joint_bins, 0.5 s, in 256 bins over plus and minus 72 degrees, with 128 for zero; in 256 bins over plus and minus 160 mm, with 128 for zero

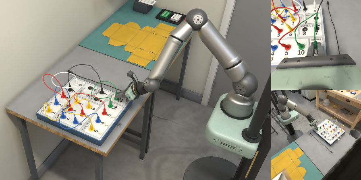R joints 9 46 44 119 50 -49 129, 604 203 72, 77 3 -64, 4 -100 0, 11. Torso joints 493. Camera -1 1363 1284, 30 -68 -67, -89 -45 6

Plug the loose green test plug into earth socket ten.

127 132 127 128 126 127 130 0 128
